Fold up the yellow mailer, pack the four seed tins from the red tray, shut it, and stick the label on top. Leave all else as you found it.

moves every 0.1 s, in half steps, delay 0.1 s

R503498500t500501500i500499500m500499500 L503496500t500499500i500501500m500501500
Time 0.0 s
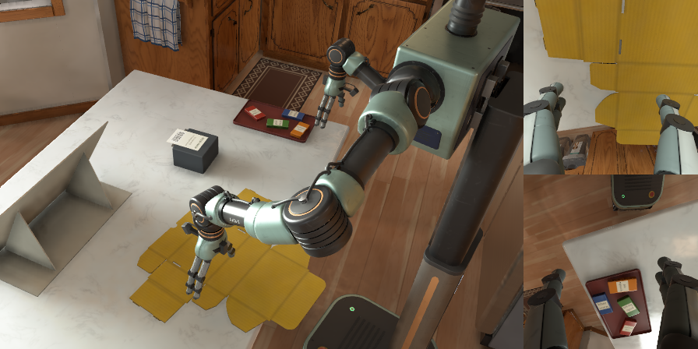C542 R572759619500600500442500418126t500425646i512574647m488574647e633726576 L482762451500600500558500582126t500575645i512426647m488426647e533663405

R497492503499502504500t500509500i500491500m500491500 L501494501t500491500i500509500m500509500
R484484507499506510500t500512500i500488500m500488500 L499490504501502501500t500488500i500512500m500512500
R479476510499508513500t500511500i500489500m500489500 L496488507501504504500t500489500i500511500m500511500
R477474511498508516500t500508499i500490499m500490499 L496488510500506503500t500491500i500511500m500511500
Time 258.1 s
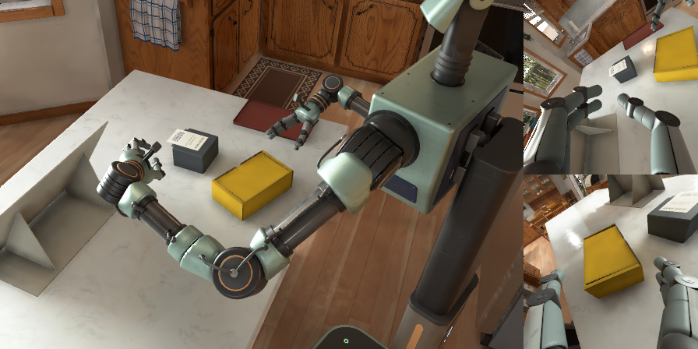C542 R529753575433544440450533580126t500425645i512568647m488573647e626731556 L440710500508543590568564463023t500519644i512480645m488479645e501701405

R496458499483514486500t500505500i500496500m500495500 L457406433519508551500
R496458499485512487500t500505500i500496500m500495500 L452414435519504548500
R496456499486512486500t500505500i500495500m500495500 L445414433519502548500
R496458499486512486500t500504500m500495500 L445418433517498545500
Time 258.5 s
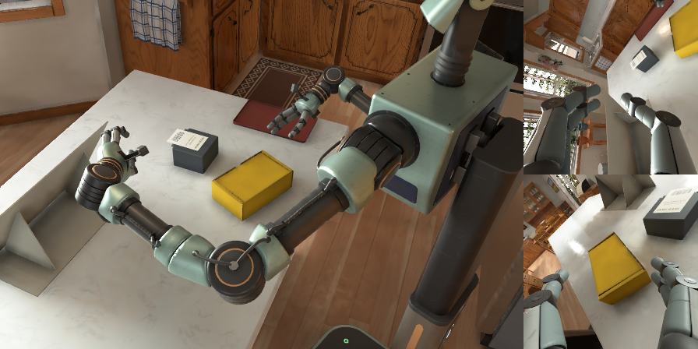C542 R528745575432545442462547580117t500431645i512564647m488566647e626731556 L429692486498532595538588471028t500523646i512478646m488478646e499684392

R496456499485514484500t500504500i500495500m500496500 L444420432518494544500
R497456497483514486500t500504500i500495500m500496500 L450432437515490538500
R497458497485512487500t500504500i500495500m500496500 L459444447511492531500
R496458499486512486500t500504500i500495500m500496500 L472458460508494523500
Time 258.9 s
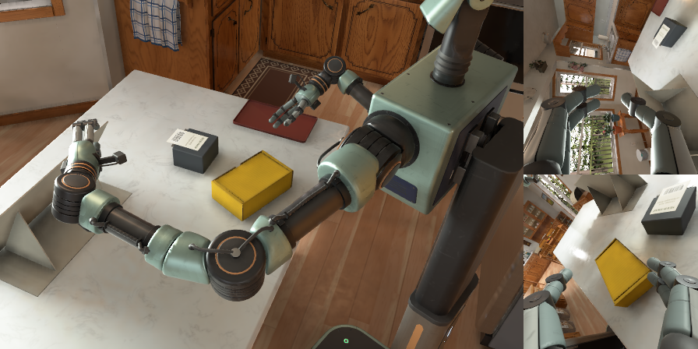C542 R526736574431546443476559577106t500436646i512558647m488561647e625730557 L416676472486519597511598483029t500524646i512478646m488477646e499672387

R496458499485512484500t500504500i500495500m500496500 L485472476507494516500
R496458499485512484500t500504500i500495500m500496500 L494486489
R496458499486512486500t500504500i500495500m500496500
R497458497486512486500t500504500i500495500m500495500
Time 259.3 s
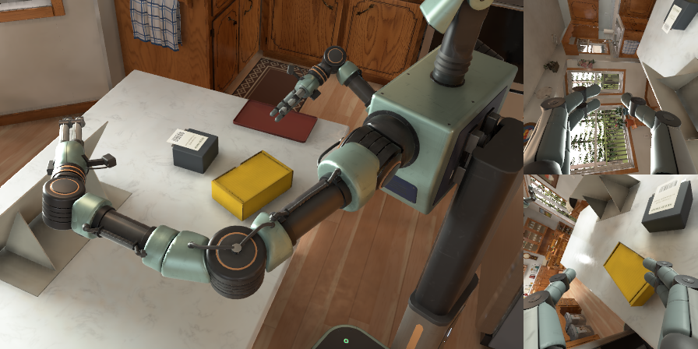C542 R525727574432547445490569571096t500441646i512552647m488556647e622729558 L412671467482514597503599487029t500524646i512478646m488477646e499669386

R497458497483514486500t500504500i500495500m500495500
R496458499485514484500t500504500i500495500m500495500
R497460500486512486500t500504500i500495500m500495500
R497458500486512486500t500504500i500495500m500495500
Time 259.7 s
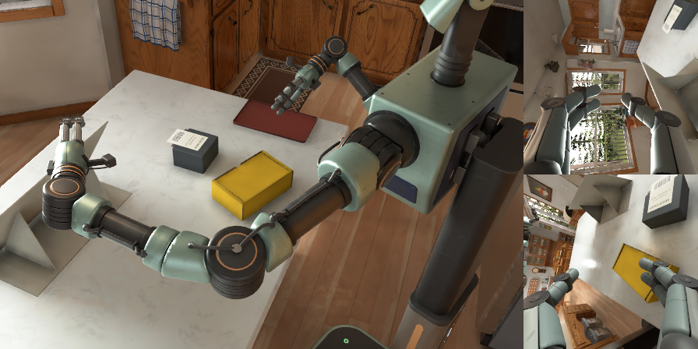C542 R523719574432549446505577564087t500445646i512547647m488551647e618727560 L412671467482514597503599487029t500524646i512478646m488477646e499669386

R497460500485512484500t500504500i500495500m500495500
R497458500485514484500t500504500i500495500m500495500 L507496499
R497458500487514484500t500504500i500495500m500495500
R497458500487512484500t500504500i500495500m500495500
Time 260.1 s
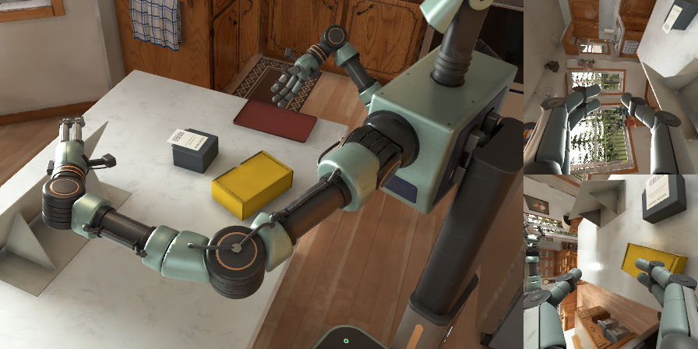C542 R522711574432551447520582554077t500450646i512541647m488546647e613725562 L412671467482514597503599487029t500524646i512478646m488477646e499669386

R497460500486512486500t500504500i500495500m500495500
R496458501485514484500t500504500i500495500m500495500
R496458501487514484500t500504500i500495500m500495500
R499464501489512486500t500505500i500495500m500495500
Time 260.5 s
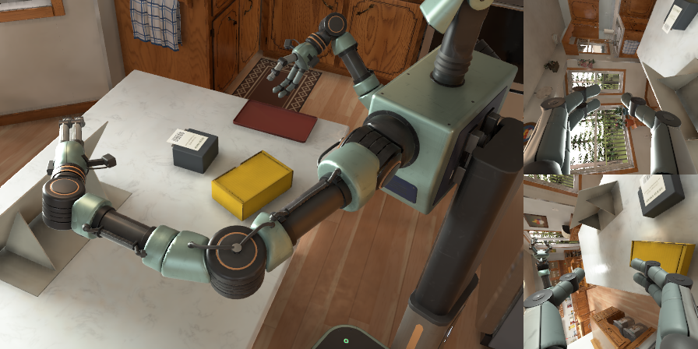C542 R520702574433553448534584542067t500454646i512536647m488540647e608722564 L412671467482514597503599487029t500524646i512478646m488477646e499669386

R500468500492510489500t500505500i500495500m500495500
R500476500494506491500t500505500i500495500m500495500
R503484500494504494500t500505500i500495500m500495500
Rt500505500i500495500m500495500
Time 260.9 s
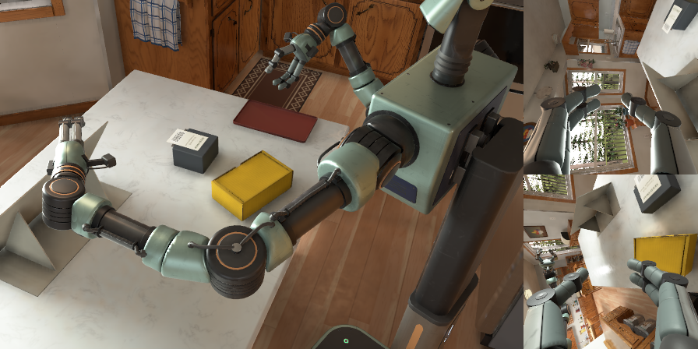C542 R519696574434556449544583534054t500460646i512530647m488534647e603718566 L412671467482514597503599487029t500524646i512478646m488477646e499669386

R504496501t500505500i500495500m500495500
Rt500505500i500495500m500495500
Rt500505500i500495500m500495500
Rt500505500i500495500m500495500
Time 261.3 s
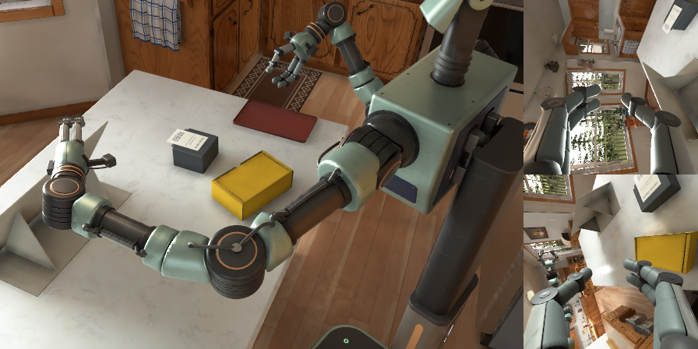C542 R519696574434556449544583534045t500465646i512525647m488529647e603718566 L412671467482514597503599487029t500524646i512478646m488477646e499669386

Rt500505500i500495500m500495500
Rt500505500i500495500m500495500
Rt500505500i500495500m500495500 L511496500
R504498501t500505500i500495500m500495500
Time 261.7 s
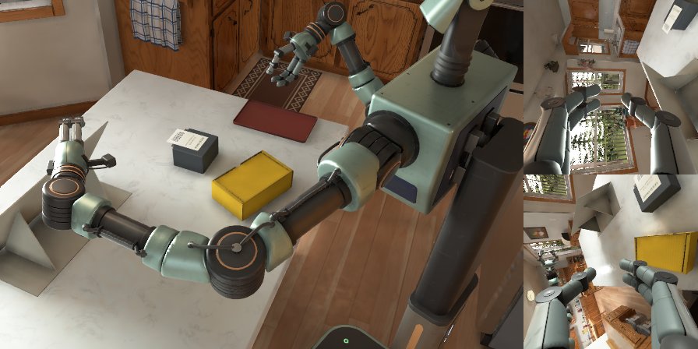C542 R519696574434556449544583534033t500471646i512519647m488524647e603718566 L412671467482514597503599487029t500524646i512478646m488477646e499669386

Rt500505500i500495500m500495500
Rt500505500i500495500m500495500
Rt500505500i500495500m500495500
Rt500505500i500495500m500495500
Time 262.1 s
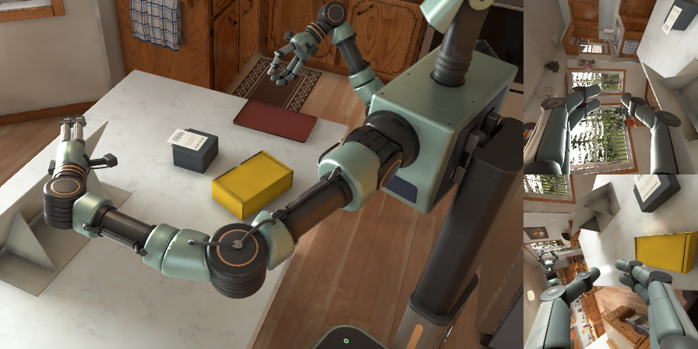C542 R520696574434556449544583534022t500477646i512514647m488518647e603718567 L413671468482514597503599487029t500524646i512478646m488477646e499667385

Rt500505500i500495500m500495500
Rt500505500i500495500m500495500 B500500494
Rt500505500i500495500m500495500 B500500481
Rt500505500i500495500m500495500 B500500467
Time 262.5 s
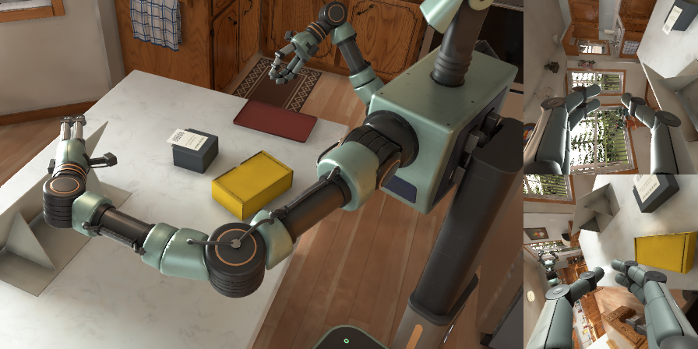C542 R521696575434556450545583534011t500483646i512508647m488513647e603718567 L413671470483514598503599487029t500524646i512478646m488477646e499667385

Rt500505500m500494500 B500501454
Rt500505500m500494500 B500501442
Rt500505500m500495500 B500500434
Rt500505500 B500500427
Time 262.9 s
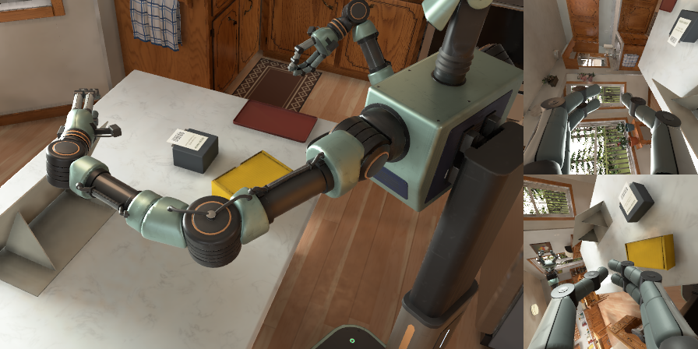C542 R537696587427556460549583527000t500489646i512504647m488506647e615718567 L414671499497514599501599486029t500524646i512478646m488477646e489667400

Rt500505500 B499501426
Rt500505498i500496498m500495498 B499501426
R504498496t500513493i500490495m500489495 B500501427
Rt500516491i500486493m500486493 L506498494 B500500434
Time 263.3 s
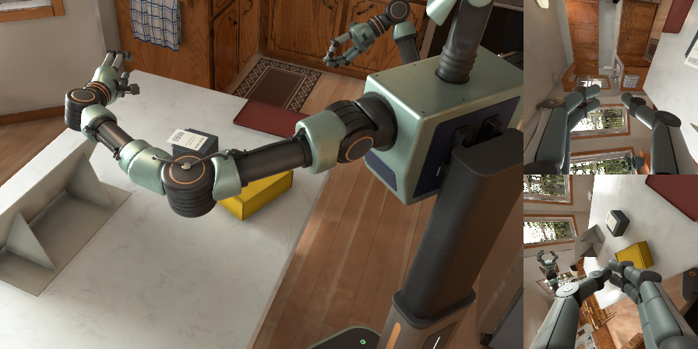C542 R564696600420556477554583515000t500494645i512503646m488503647e636718563 L425671541519514597498599487029t500524646i512478646m488477646e476667428

Rt500516491m500487493 B500500443
Rt500509496i500493497m500493497 B500500452
Rt500502499i500498499m500498499 B500501466
Rt500499500i500501500m500501500 B500500480
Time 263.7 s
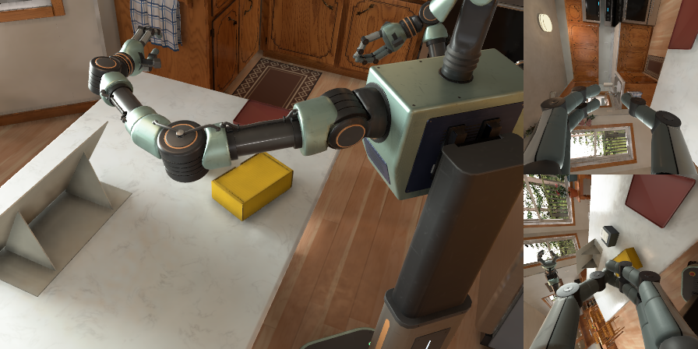C542 R585696606417556490555583506000t500496644i512501645m488501646e651718557 L439671569534514593496599487029t500524646i512478646m488477646e471667452

Rt500499500i500501500m500501500
hold
hold
hold
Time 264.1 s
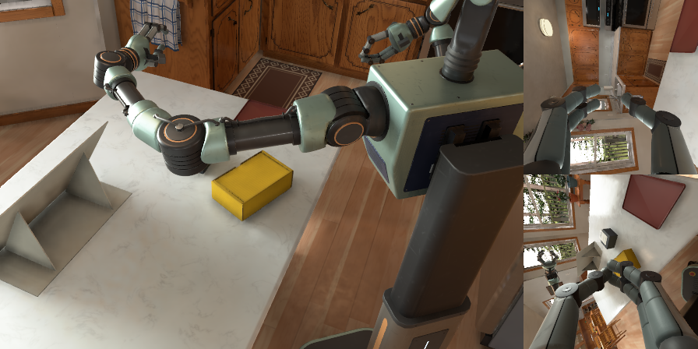C542 R588696606417556492555583505000t500494644i512503646m488503646e654718556 L440671572536514592495599487029t500524646i512478646m488477646e470667457

hold
Ri500499500
R503502497 L506500494
R503508497t500501500m500499500e497510500 L506508494e501514501
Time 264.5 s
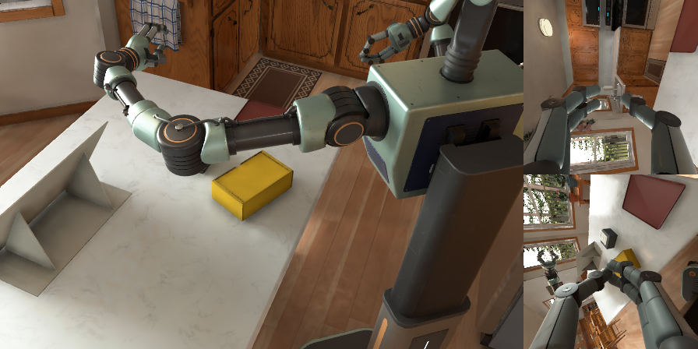C542 R588696607417556492555583505000t500494644i512503646m488503646e654718556 L441671573536514592495599487029t500524646i512478646m488477646e470667457

R503518497e497520503 L504518496e500526503
R503526497e497528503 L504526496e500536503
R503532500m500499499e499534501 L504532496e501540501
R503542500e499540501 L506540497e501546501
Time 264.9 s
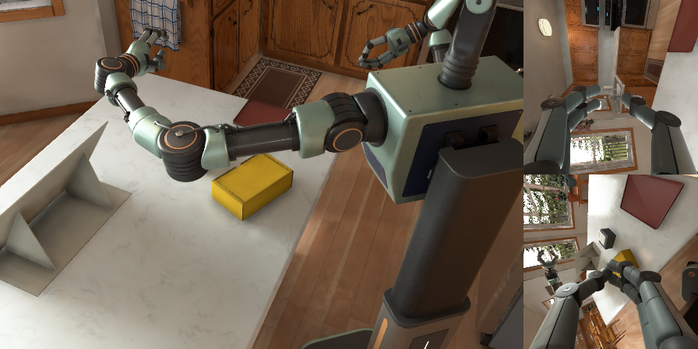C542 R587701606417556492556583505000t500494645i512503646m488503646e654722556 L440676572536514592495599487029t500524646i512478646m488477646e470671456

R504548499e500546497 L506546497e501550501
R503550497e500546494 L504548496e501550501
R503544497e500542497 L506544494e501546501
R503542497e497542500 L506540494e500546500
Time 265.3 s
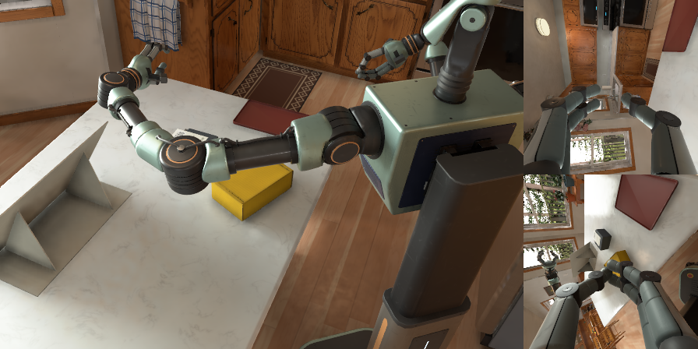C542 R588712606417556492555583505000t500494645i512503646m488503646e654731555 L440687572536514592495599487029t500524646i512478646m488477646e470680457

R504538499e497540503 L504536496e500544500
R504540499e499542501 L504540496e501548501
R503540500e499540501 L506538497e501546501
R501540499e499540501 L506538497e501546501
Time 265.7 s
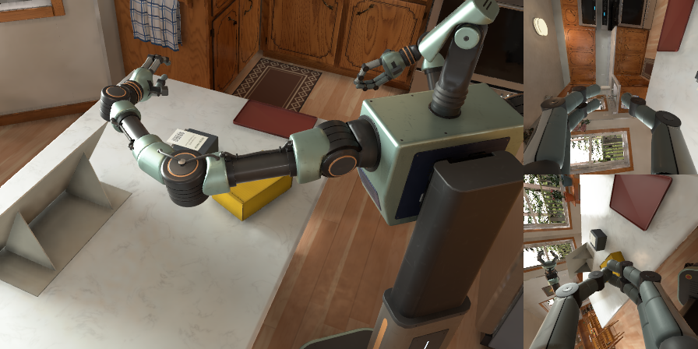C542 R588720606417556492555583505000t500494645i512503646m488503646e654740555 L440696572536514592495599487029t500524646i512478646m488477646e470689457

R503538497e497540503 L504536496e500544500
R503538497e499542501 L504538496e500546500
R504540499e499542501 L504540496e500546500
R503542500e499542501 L506542497e501546501
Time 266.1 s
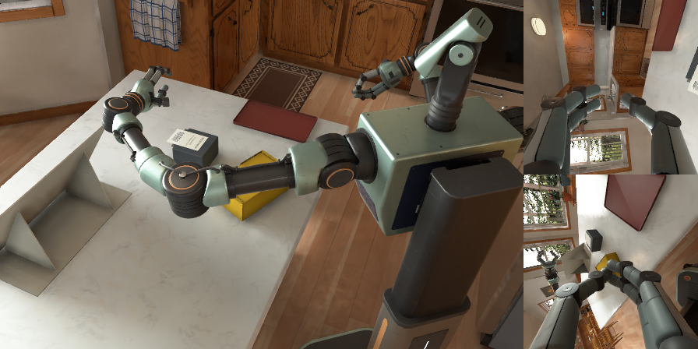C542 R588729606417556492555583505000t500494645i512503646m488503646e654749555 L440704572536514592495599487029t500524646i512478646m488477646e470698457

R503540500e499540501 L506540497e500546500
R503538497e499540501 L506538497e500544500
R503538497e499540501 L504534496e500542500
R503540497e499542501 L504538496e500544500
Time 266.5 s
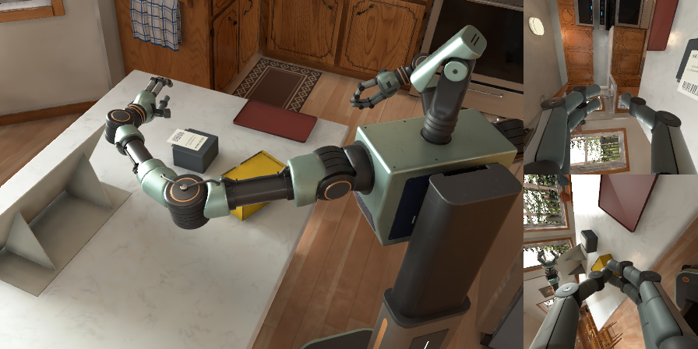C542 R588738606417556492555583505000t500494645i512503646m488503646e654758555 L441713572536514592495599487029t500524646i512478646m488477646e470707457

R503542500e499542501 L504540496e501548501
R503542500e499542501 L504540496e501548501
R503540500e499542501 L504538496e500544500
R503540497e499542501 L504540496e500546500
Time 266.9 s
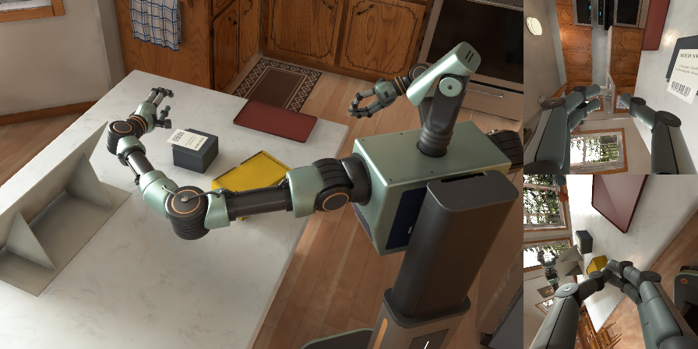C542 R588747606417556492555583505000t500494645i512503646m488503646e654767555 L440722572536514592495599487029t500524646i512478646m488477646e470716457

R503542497e499544499 L506542497e501548501
R503540497e499542499 L506540497e501546501
R503540497e499540501 L504538496e500544500
R503536500e497538503 L504534496e500542500
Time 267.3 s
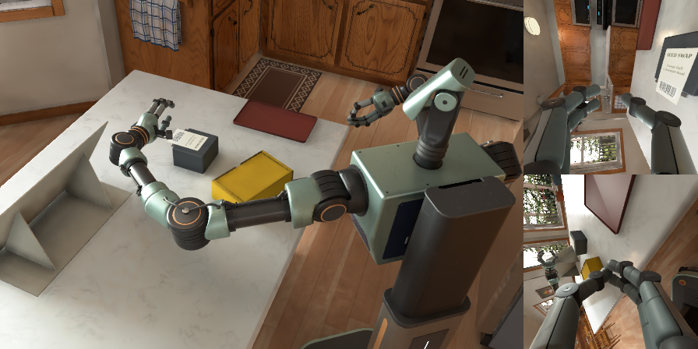C542 R588756606417556492555583505000t500494645i512503646m488503646e654776555 L441732572536514592495599487029t500524646i512478646m488477646e470725457

R503538500e499540501 L504536496e501544501
R504540499e499542501 L506540497e501546501
R503540497e499542501 L504538496e501546501
R501536499e497540503 L504534496e500544500
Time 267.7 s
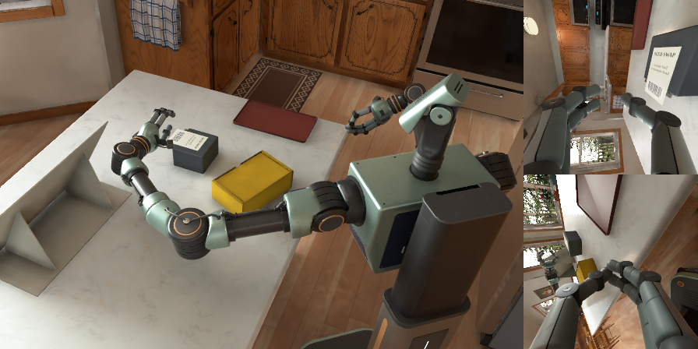C542 R588765606417556492555583505000t500494645i512503646m488503646e654785555 L441740572536514592495599487029t500524646i512478646m488477646e470734457

R501528499e496536507 L503528497e499540501
R501518499e497524506 L504518499e499530501
R504512499e499514501 L506510497e500518500
hold
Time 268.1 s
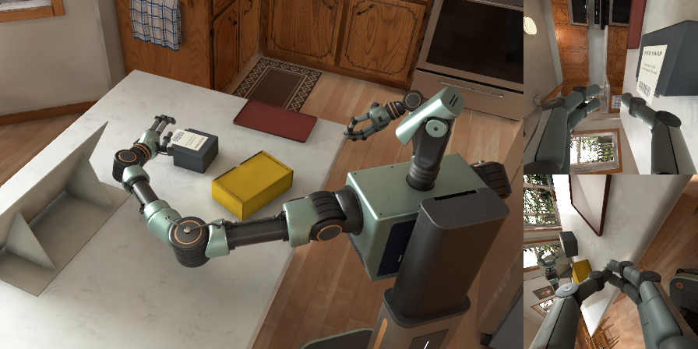C542 R587771606417556492555583505000t500494645i512503646m488503646e654792556 L440746572536514592495599487029t500524646i512478646m488477646e470742457

hold
hold
R501500499
hold
L499504496t500496500i500504500m500505500
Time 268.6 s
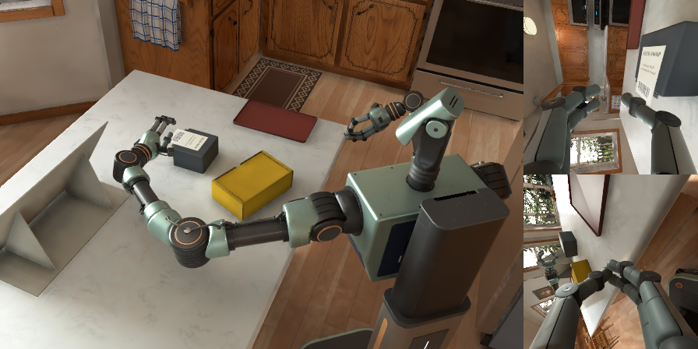C542 R588771606417556492555583505000t500494645i512503646m488503646e654793556 L441746572536514592495599487029t500524646i512478646m488477646e470742456

L482526496t500495498i500503499m500503499
L470550496t500499500i500501500m500501500
L470566501t500497499i500502500m500502500
L479568507t500491497i500507498m500507498
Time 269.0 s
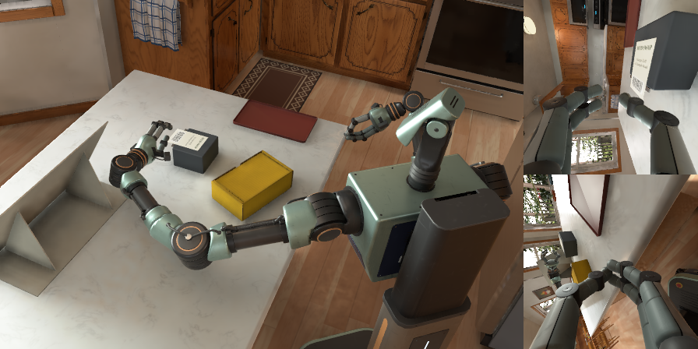C542 R588771606417556492555583505000t500494645i512503646m488503646e654793556 L437752572536514592495599487022t500520645i512480646m488480646e471751461

L497564520t500501500i500499500m500499500
L514550534t500495499i500504499m500504499
L524534550499500501500t500503502i500498501m500498501
L525518557t500496500i500503500m500503500
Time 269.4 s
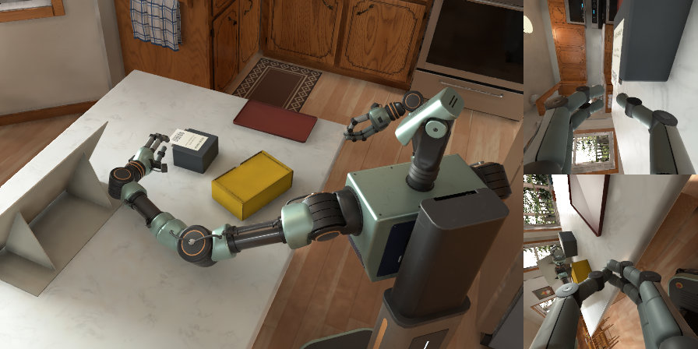C542 R588771606417556492555583505000t500494645i512503646m488503646e654793556 L435765576536513592495599487018t500517644i512482645m488482646e474761470

L520506543t500503501i500499501m500499501
L511500523
L506498506
hold
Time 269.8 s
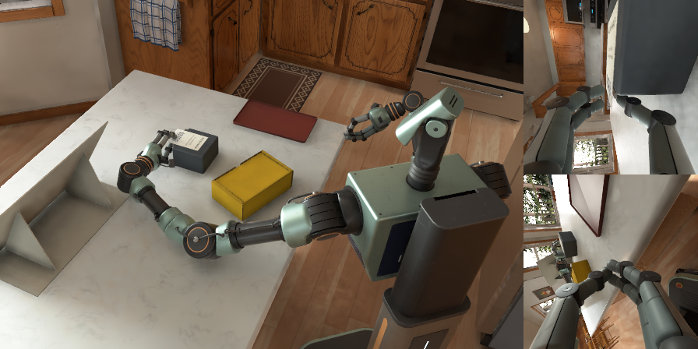C542 R588771607417556492555583505000t500494645i512503646m488503646e654793556 L438768586537514592495599487017t500517645i512483646m488483646e476766478

hold
hold
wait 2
L501496499
hold
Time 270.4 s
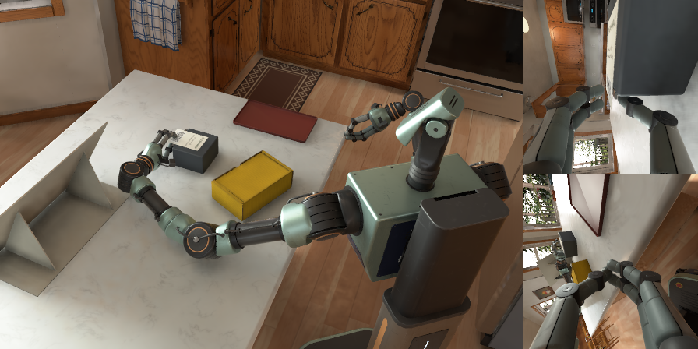C542 R588771606417556492555583505000t500494645i512503646m488503646e654793556 L438768586536514592495599487019t500519645i512483646m488483646e476766479

L503496500
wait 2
Lt500500501i500501500m500501500
Lt500496500i500504500m500504500
Lt500496500
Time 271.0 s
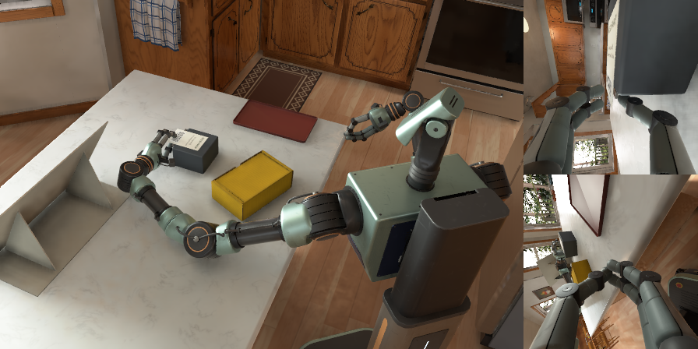C542 R588771606417556492555583505000t500494645i512503646m488503646e654793556 L438768586536514592495599487019t500519645i512483646m488483646e476766479

Lt500495500i500504500m500505500
Lt500496500i500504500m500505500
Lt500496500i500504500m500505500
Lt500495500i500504500m500505500
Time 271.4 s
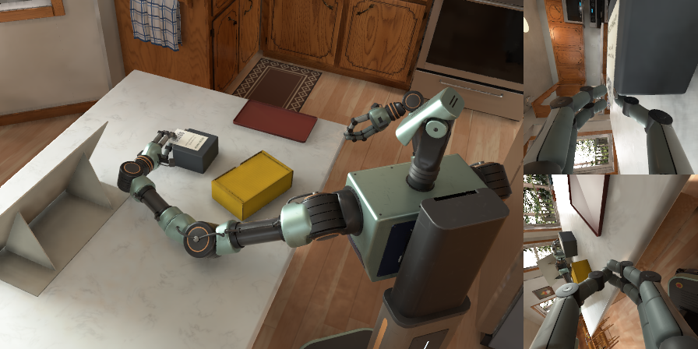C542 R588771606417556492555583505000t500494645i512503646m488503646e654793556 L438768586536514592495599487008t500513645i512487646m488488646e476766479

Lt500495500i500505500m500505500
Lt500496500i500505500m500505500
Lt500495500i500505500m500504500
Lt500499500i500501500m500501500
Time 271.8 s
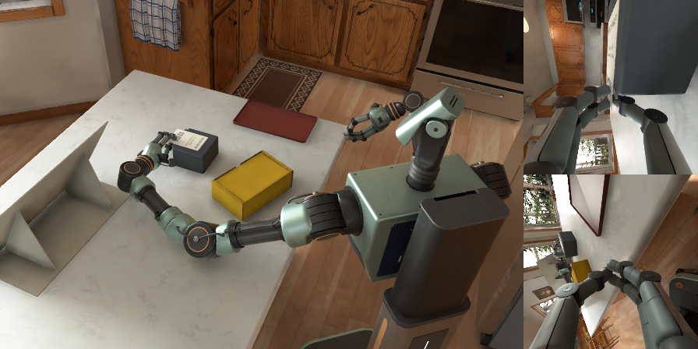C542 R588771606417556492555583505000t500494645i512503646m488503646e654793556 L438768586536514592495599487000t500509645i512492647m488493647e476766479

Lt500496498i500503498m500503498
Lt500492496i500506497m500507497
Lt500490495i500507496m500508496
hold
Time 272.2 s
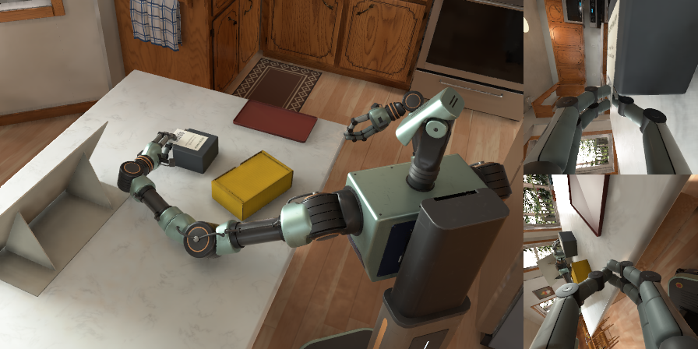C542 R588771606417556492555583505000t500494645i512503646m488503646e654793556 L438768586536514592495599487000t500507645i512493646m488494647e476766479

Li500508497m500509497
hold
hold
Lt500491496m500508496
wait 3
L506484497
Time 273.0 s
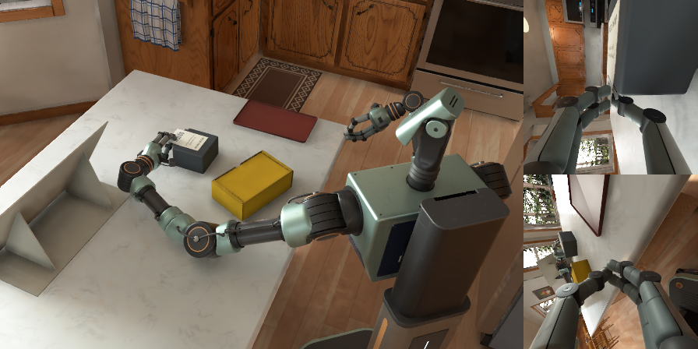C542 R588771606417556492555583505000t500494645i512503646m488503646e654793556 L438768586536514592495599487000t500507645i512493646m488494646e476766479

L507468496
L516450493
L523440489
L533436485
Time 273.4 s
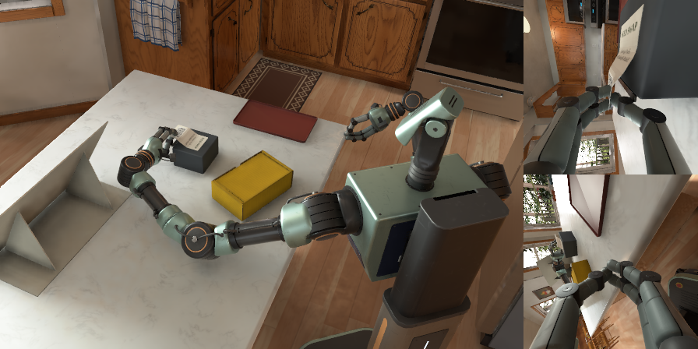C542 R587771606417556492555583505000t500494645i512503646m488503646e654793556 L440762585536514592495599487000t500507645i512494646m488494646e475764477

L537434483
L534430486
L528426489
L518448493
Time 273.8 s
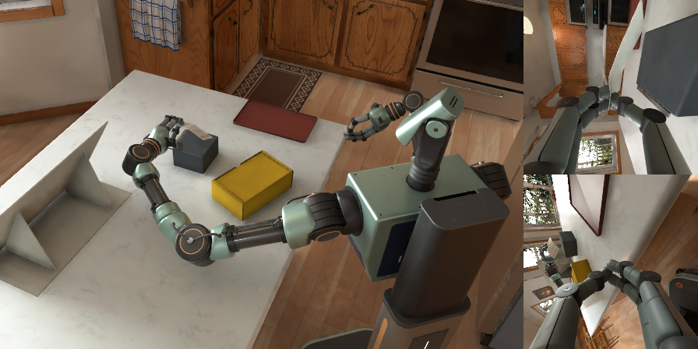C542 R588771606417556492555583505000t500494645i512503646m488503646e654793556 L446748583536514592495599486000t500507645i512494646m488494646e472757467

hold
L503496497
hold
L503496497
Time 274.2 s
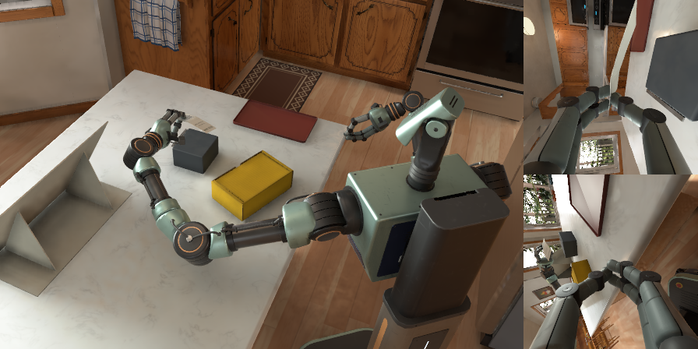C542 R588771606417556492555583505000t500494645i512503646m488503646e654793556 L447743582536514592495599487000t500507645i512494646m488494646e471754465

R503490497e500492500 L504488499e501496504
R504478499e500478500 L504476499e501484504
R504464499e499464501 L504464496e501468504
R503452497e497456503 L504452496e501462504
